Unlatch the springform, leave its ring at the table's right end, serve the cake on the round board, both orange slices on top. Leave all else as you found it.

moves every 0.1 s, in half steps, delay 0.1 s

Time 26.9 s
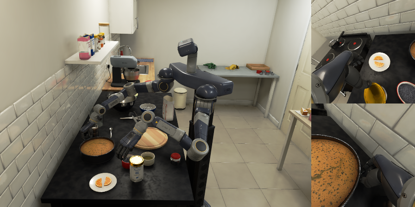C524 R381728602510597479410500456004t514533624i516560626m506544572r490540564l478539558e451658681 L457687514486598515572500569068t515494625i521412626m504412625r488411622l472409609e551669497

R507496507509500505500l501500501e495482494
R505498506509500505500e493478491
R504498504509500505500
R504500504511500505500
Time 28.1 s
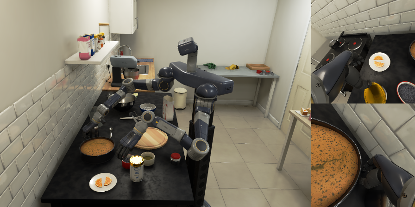C524 R383728606499600500410500456010t515529625i515565625m506544574r490540566l479539559e449649680 L457687514486598515572500569068t515494625i521412626m504412625r488411622l472409609e552668497

R502488502506500503500
R496478500506500503500
R487462495
R485450490
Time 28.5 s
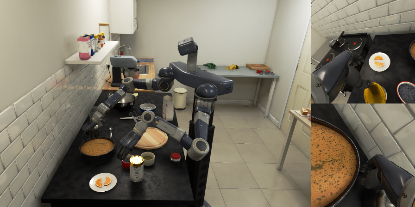C524 R382725606497600505410500455010t515529625i515564625m506544574r490540566l479539559e448647679 L457687514486598515572500569068t515494625i521412626m504412625r488411622l472409609e552668497

R486452487e492474487
R491464491e492478487
R495478494
hold
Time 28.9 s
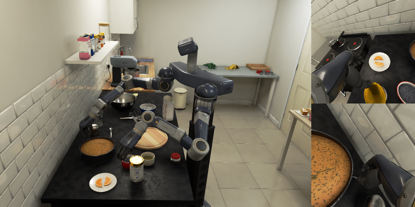C524 R379716604497600505410500455010t515529625i515564625m506544574r490540566l479539559e446642677 L457688513486598515572500569068t515494625i521412626m504412625r488411622l472409609e552668497

hold
hold
hold
R504498500498498498500t500496500i500503500 L491508513
R506498499496496496500t500488500i500512500 L479518529
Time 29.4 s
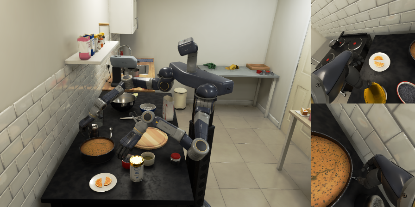C524 R379715604497600505411500455010t515529625i515564625m506544574r490540566l479539559e446641676 L457688514486598515572500569068t515494625i521412626m504412625r488411622l472409609e551668497

R504498504494494497500t500480500i500520500 L469526544
R506498503491492495500t500480500i500520500 L460532553500498500500e454504521
R508496503489490493500 L453538562e447502526
R508494503489488493500 L449542566e441506533
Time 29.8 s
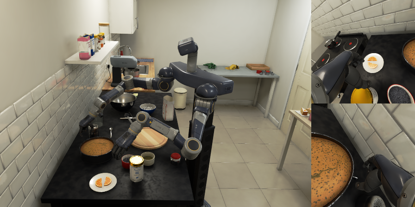C524 R380715604501600499413501450041t515509625i515585626m506544574r490540566l479539559e447643679 L449694524486598515572499570068t515494625i521412626m504412625r488411622l472409609e544670500

R508494501487488493500 L448542568e440508537
R508494501485488494500 L448542568e442506541
R508496501487488493500 L447542566e443504545
R508496501489490493500 L449540566e445502549
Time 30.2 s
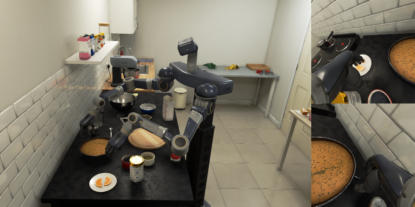C524 R381714604507599490418500442046t515505625i515588625m506544574r490540566l479539559e449647683 L436704539486598515572499570068t515494625i521412626m504412625r488411622l472409609e531671509

R508496501491490495500 L457536559e453500546
R508496499494492497500 L464530551e460498541
R506498499494494497500 L472522537
R506498499496496496500 L481518524
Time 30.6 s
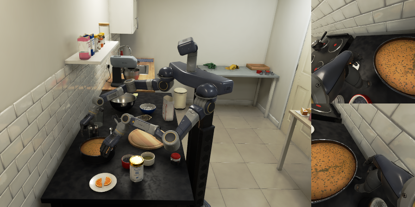C524 R382714604511598484422499437046t515505625i515588625m506544574r490540566l479539559e451651684 L426712552486598515572499570068t515494625i521412626m504412625r488411622l472409609e520671519

R506512499 L491522513
R506528497 L499532506
R507540495 L500540502
R507542495e500520486 L500542502
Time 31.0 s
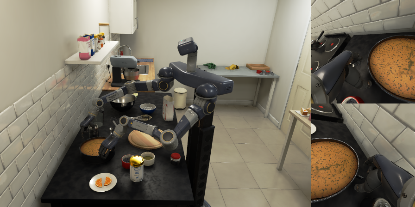C524 R383718604513598483423499436046t515505625i515588625m506544574r490540566l479539559e452654683 L424719555486598515572499570068t515494625i521412626m504412625r488411622l472409609e517672523

R507534493 L498534504
R509520491 L497522508
R513510488 L495508511
R515502486 L493500513
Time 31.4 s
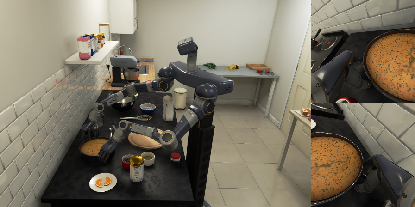C524 R384725602513598483423499436046t515505625i515588625m506544574r490540566l479539559e452658681 L422726556486598515572499570068t515494625i521412626m504412625r488411622l472409609e517675526

R515498486 L491498511
R515496486 L491498513
R515498486 L493498513
Rt504500500
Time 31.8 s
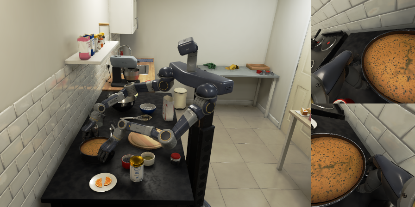C524 R386725601512598484423499437046t511505624i513589625m506544574r490540566l479539559e452658681 L421726558487598514571500570070t511495624i519411625m504412625r488411622l472409609e515674528

R511498489t505500500 L499498510502502502500
Rt506501500i503499501
R511494489t507501500i504499500 L499496508
R511480489 L499480508e492488497
R511464489t508501500i505498500 L499464510
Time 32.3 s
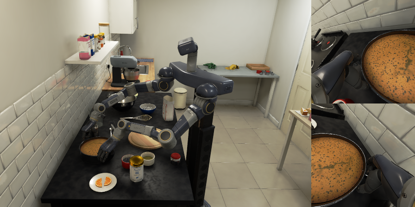C524 R386725600512598484423499437047t512505624i513589625m506544574r490540566l479539559e452657681 L421725558487598515571499570070t510495624i519410625m504412625r488411622l472409609e515674528

R513456488e494476503 L499454510
R513452488t508501500i504498501e494472503 L499448510
R513452490t508502501e494476501 L501448510
R511448489t508503501i503496501e496476502 L501448508
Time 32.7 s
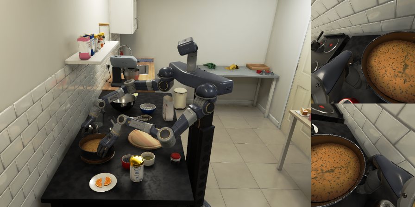C524 R386716600512598484423499437049t513503624i515591625m506544574r490540566l479539559e451652683 L420716558486598515571499570072t509497624i519408625m504412625r488411622l472409609e514671526

R511438489t508504501i503495501e494470501 L499438508
R511428489t506504501i502495501e494468501 L499426508
R511414491t502504501i500496501m500500499r500500499l500500499e496460504 L499412510
R513406490i500497500e494452501 L501406510
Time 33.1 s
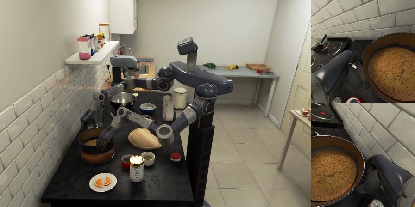C524 R385702600512598484423499437050t514502624i515591625m506544574r490540566l479539559e450646685 L420703558486598515571499570073t509497624i519408625m504412625r488411622l472409609e512666525

R511410489t502503500e493456495 L501410510
R511422489m500500499r500500499e495462494 L501420508
R511438489 L501438506
R511456491 L501454506
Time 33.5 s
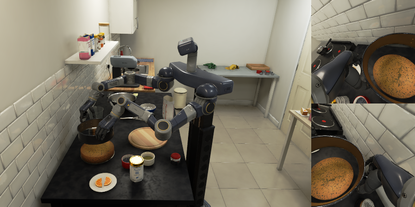C524 R386685600512598484423499437050t511503624i513591625m506544573r490540565l479539559e450636686 L420685558486598515571500570073t509497624i519408625m504412625r488411622l472409609e508657524

R511474491 L501474508
hold
hold
hold
B499499499
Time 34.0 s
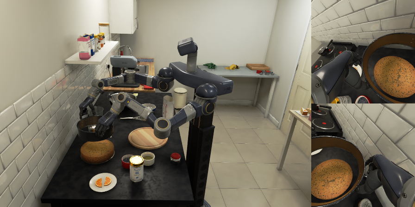C524 R386681600512598484422499437050t511503624i513591625m506544572r490540565l479539558e450633686 L420681558486598515571499570073t509497624i519408625m504412625r488411622l472409609e507655524

B497496498
B493492496
L501494510 B488487494
B484483491
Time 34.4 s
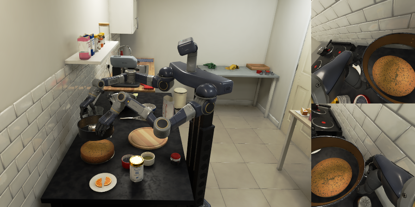C524 R386681604512598484422499438050t511503624i513591625m506544572r490540565l479539558e451633689 L420681562487598515572499570073t509497624i519408625m504412625r488411622l472409609e507655527

B481479489
B478475487
B474471486
B471468484
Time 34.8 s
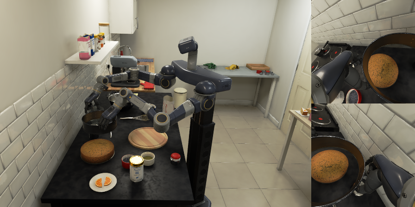C524 R389681625511598483420499440050t511503624i513591625m506544572r490540565l479539558e456633705 L422681581487598516574499567073t509497624i519408625m504412625r488411622l472409609e507655541

B468465482
B465462480
B462459479
B459456477
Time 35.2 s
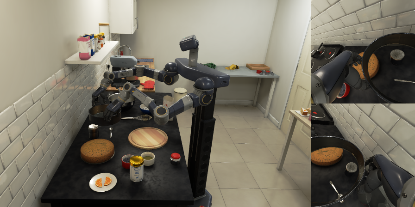C524 R395681656510598483416499445050t511503624i513591625m506544572r490540565l479539558e466633731 L425681610488598516578499563073t509497624i519408625m504412625r488411622l472409609e508655564

B457454476
B456452475
L503496508 B454450474
B453449474
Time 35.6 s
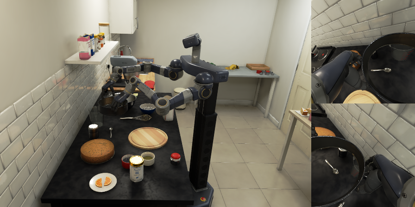C524 R405681696509598482412499452050t511503624i513591625m506544572r490540565l479539558e482633765 L431681649489598517583499556073t509497624i519408625m504412625r488411622l472409609e511655596

B452449474
B452448473
B451448472
B451448473
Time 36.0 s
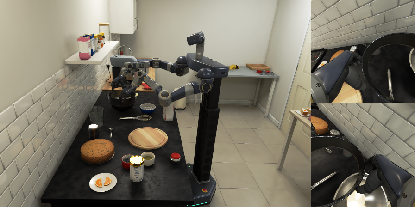C524 R420681740508598481409499459050t511503624i513591625m506544572r490540565l479539558e502633802 L442681690491598518587499549073t509497624i519408625m504412625r488411622l472409609e517655630

B452448473
B453448474
B453450474
B455452475
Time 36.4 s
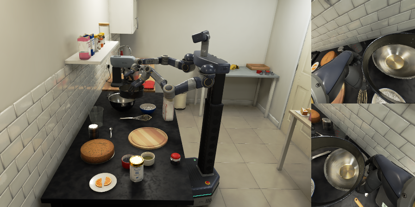C524 R439681782506598480406499467050t511503624i513591625m506544572r490540565l479539558e525633837 L457681731492598518591499542073t509497624i519408625m504412625r488411622l472409609e526655665

B457453476
B459455477
B461458478
B464461479
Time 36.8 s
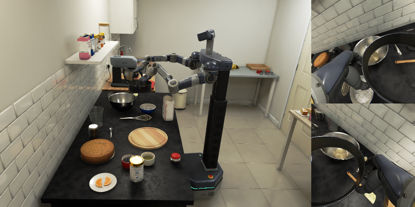C524 R458681818504598480403499474050t511503624i513591625m506544572r490540565l479539558e549633867 L472681766494598519594499535073t509497624i519408625m504412625r488411622l472409609e537655695

B466463481
B469466483
B473470485
B476474486
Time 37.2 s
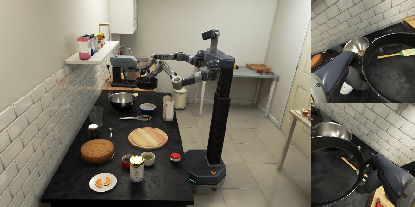C524 R475681845503598480402499480050t511503624i513591625m506544572r490540565l479539558e569633889 L486681792495598519596499530073t509497624i519408625m504412625r488411622l472409609e547655719

B479478488
B483481491
B487485493
B491490495
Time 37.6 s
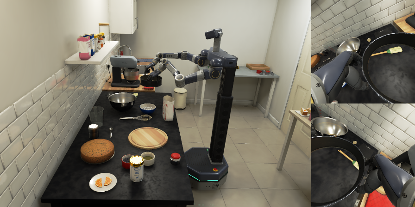C524 R486681860502598480401499483050t511503624i513591625m506544572r490540565l479539558e582633902 L495681807495598519596499526073t509497624i519408625m504412625r488411622l472409609e553655733

B495494497
hold
hold
hold
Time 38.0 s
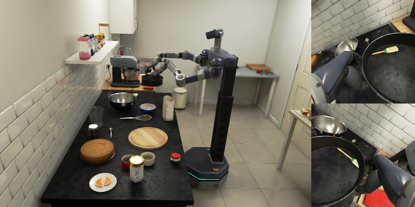C524 R488681864502598480401499484050t511503624i513591625m506544572r490540565l479539558e586633906 L497681810495598520597499526073t509497624i519408625m504412625r488411622l472409609e556655737

hold
hold
R515514492 L515512510
R523534493 L524532513
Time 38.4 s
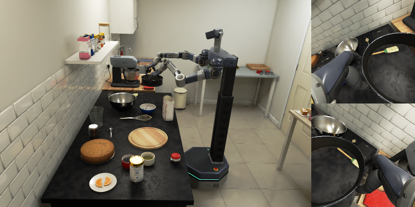C524 R488681863502598480401499484050t511503624i513591625m506544572r490540565l479539558e586633906 L497681810495598520597499526073t509497624i519408625m504412625r488411622l472409609e555655737

R532554496 L532554514
R538568500e528536515 L538568516
R542576501e530540515 L544578519e516542500
R546580501e532544512 L546582519e518540502
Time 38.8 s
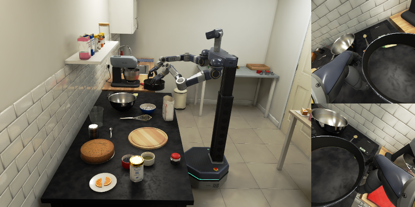C524 R494695866502598480401499484050t511503624i513591625m506544572r490540565l479539558e591639909 L503695812495598520597499526073t509497624i519408625m504412625r488411622l472409609e558662736

R546584501e531546508 L544582519e523544503
R542584501e529548505 L542582519e523542505
R530576497e518544498 L532574514e519534506
R517566490e505540493 L517564508e517528504
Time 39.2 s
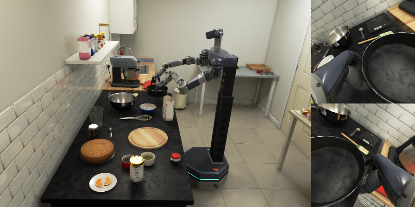C524 R503713869502598480401499484050t511503624i513591625m506544572r490540565l479539558e599649911 L512713815495598519597500525073t509497624i519408625m504412625r488411622l472409609e563672736

R509550489e499532492 L509550505e513520505
R507536487e497522492 L505536506
R505524487 L503524506
R505520487 L505518506
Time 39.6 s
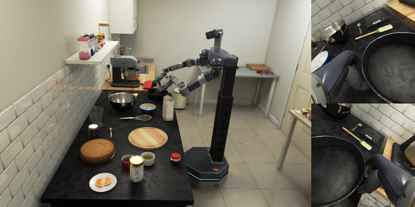C524 R504723869502598480401499484050t511502624i513591625m506544572r490540565l479539558e600655910 L513724815495598520597500525073t509498624i519408625m504412625r488411622l472409609e565676736

R505516487 L505514506
hold
R505506487
hold
R505504489 L504502504
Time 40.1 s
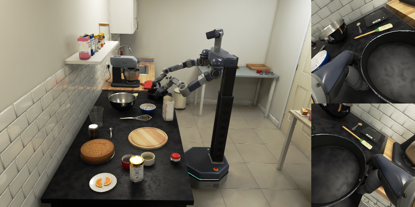C524 R504725869502598480401499484050t511502624i513592624m506544572r490540565l479539558e600657910 L513725815495598520597500525073t509498624i519408625m504412625r488411622l472409609e566677736

R504502500t504502501i502497501 L509500493i502503501r500499500
R501500512t504501501i502498501m500500501r500500501l500500501 L514498482502502500500t505499500i502502500m500498500r500498500l500498499
R501494522500500500500t503500501i501500501m500500502 L514490478t504501500i501501500m500497500r500497500
R501482524t501499500r500500501 L509476477500502500500t501502500
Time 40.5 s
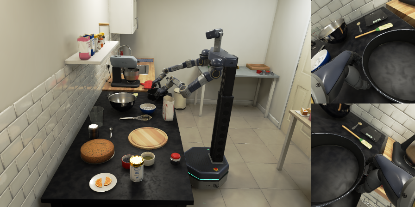C524 R504726871503598479401499483049t514503625i515590625m506544573r490540565l479539559e601658910 L515725813496598521597499525071t514496624i521410625m504411625r488410622l473409609e567679734

R500462516 L506454481
R501444506e499468510 L502436484l499496499e484474488
R501430488500502500500e495454511 L495428470500502500500e483470476
R499424470500506500500e489450507 L486428449500506500500e491474459
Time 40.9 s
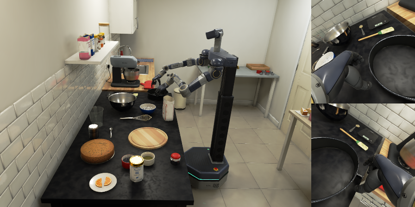C524 R503716874502598479401499484050t515502624i515591626m506544574r490540566l479539559e602654911 L515714809495598521597500523074t515498624i521409625m504409625r488408622l473409609e566676730

R497428442500508500500e478448501 L478434430500510500500e500478444
R497436418500510500500e465446494 L472442417500510500500e507480435
R498444410500512500500e458450487 L472446411500510500500e510480432
R498444410500512500500e453454479 L472448413500512500500e515480436
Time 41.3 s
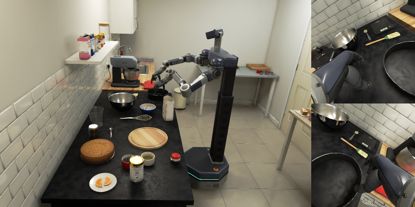C524 R502701860501598479400499490050t515502624i515591626m506544574r490540566l479539559e598642912 L509700793497598521599500517074t515498624i521409625m504409625r488408622l472407608e566671718

R498444410500512500500e449458474 L470448415500512500500e515478442
R496444410500512500500e446460468 L470446415500512500500e516476446
R496446410500512500500e445462462 L472446413500510500500e516476450
R498444410498510500500e445464456 L470446413500510500500e515474456
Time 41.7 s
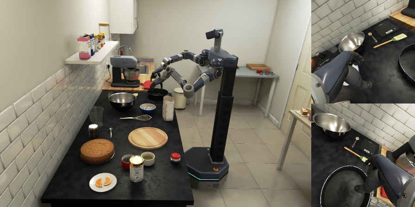C524 R501689840499598480400499499050t515502624i515591626m506544574r490540566l479539559e587632906 L502689774499598521600500508074t515498624i521409625m504409625r488408622l472407608e569666704

R498444410498512500500e444466450 L470446413500512500500e514472460
R498444410500512500500e443466442 L472446413500512500500e512472466
R498444410500512500500e444466436 L472446415500510500500e511472471
R496446414500510500500e450466431 L470448417500510500500e507468475
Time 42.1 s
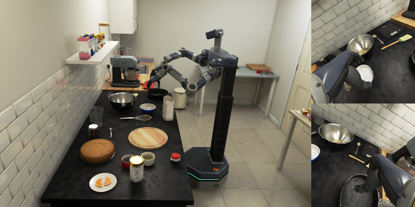C524 R500677820497598479400499508050t515502624i515591626m506544574r490540566l479539559e575623896 L495677755501598521600499499074t515498624i521409625m504409625r488408622l472407608e573661694

R497450420500510500500e456470431 L473452423500510500500
R498456430500510500500e465476438 L478456434500508500500
R500466448500506500500e474484451 L484466451500506502500
R502476466500504500500e484490466 L490478467500504502500
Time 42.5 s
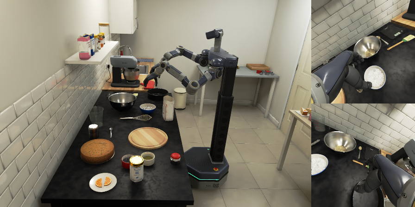C524 R498666803495598480401499516050t515502624i515591626m506544574r490540566l479539559e566616881 L489667739503598521600499492074t515498624i521409625m504409625r488408622l472407608e574654690

R502488486 L496488484
hold
L502498502
hold
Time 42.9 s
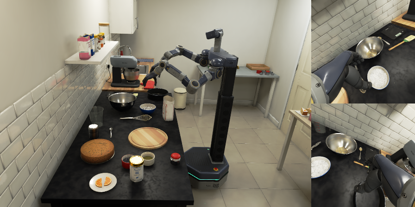C524 R498664800495598480402499517050t515502624i515591626m506544574r490540566l479539559e564615877 L488665735502598521600500491074t515498624i521409625m504409625r488408622l472407608e574652689

hold
hold
hold
R502500502
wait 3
B501501500
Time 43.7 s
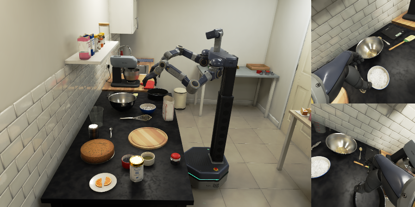C524 R498665800495598480401499517050t515502624i515591626m506544574r490540566l479539559e564615877 L488665735502598521600500491074t515498624i521409625m504409625r488408622l472407608e574652689

B502505500
L502500500 B504510500
B506515500
R501500494 B508520500
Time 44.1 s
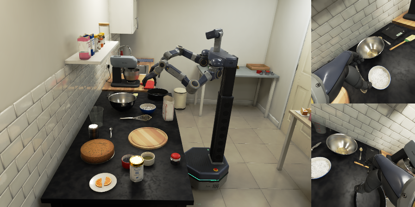C524 R497664798495598479402499517050t515502624i515591626m506544574r490540566l479539559e563615875 L487665733502598521600500491074t515498624i521409625m504409625r488408622l472407608e573652687

B510525501
B512530501
B514535500
B516539500
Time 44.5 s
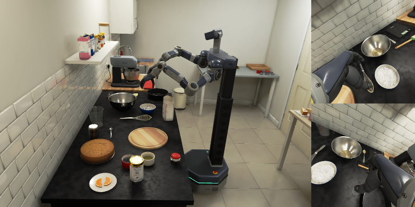C524 R492665785495598479401499517050t515502624i515591626m506544574r490540566l479539559e558615864 L482665720502598521600500491074t515498624i521409625m504409625r488408622l472407608e569652676

B518542501
B519546501
B520550500
B522554500
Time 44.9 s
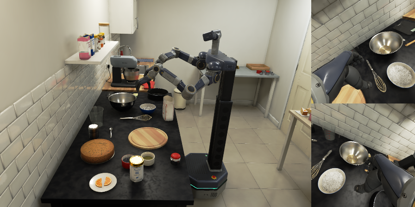C524 R484665765495598479401499517050t515502624i515591626m506544574r490540566l479539559e550615845 L474665700502598521600500491074t515498624i521409625m504409625r488408622l472407608e561652657

B523556501
B524559501
B525561501
B526563501
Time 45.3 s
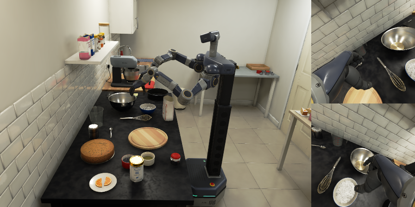C524 R474665739495598480401499517050t515502624i515591626m506544574r490540566l479539559e540615819 L464665674502598521600500491074t515498624i521409625m504409625r488408622l472407608e551652631

B526564501
B527565501
B527566501
B527566500
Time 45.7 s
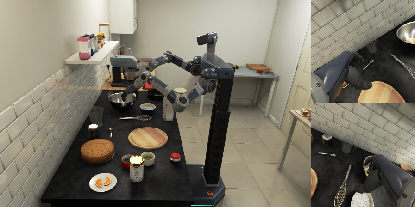C524 R462665709495598480401499516050t515502624i515591626m506544574r490540566l479539559e528615790 L452665644502598521600500492074t515498624i521409625m504409625r488408622l472407608e540652602

B527566500
B527566501
B526565501
B526563501
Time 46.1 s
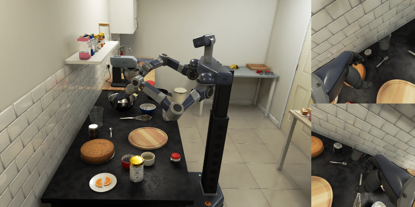C524 R450665679495598480401499516050t515502624i515591626m506544574r490540566l479539559e516615760 L440665614502598521600500492074t515498624i521409625m504409625r488408622l472407608e528652572

B525561501
B524559501
B523557500
B523554500
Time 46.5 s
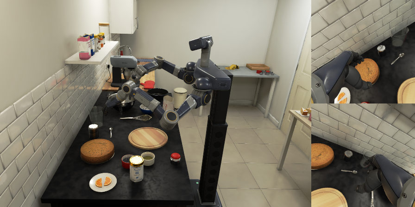C524 R439665651495598480401499516050t515502624i515591626m506544574r490540566l479539559e505615732 L430665586502598521600500492074t515498624i521409625m504409625r488408622l472407608e518652544

B521551501
B519547501
B518544501
B516540500
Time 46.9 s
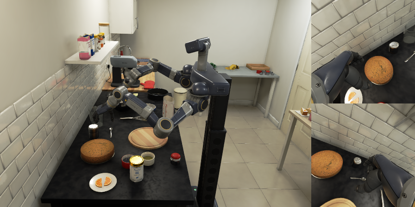C524 R430665628496598480401499516050t515502624i515591626m506544574r490540566l479539559e496615709 L421665563502598521600500492074t515498624i521409625m504409625r488408622l472407608e509652521

B514535500
B513530500
B511526501
B508521500
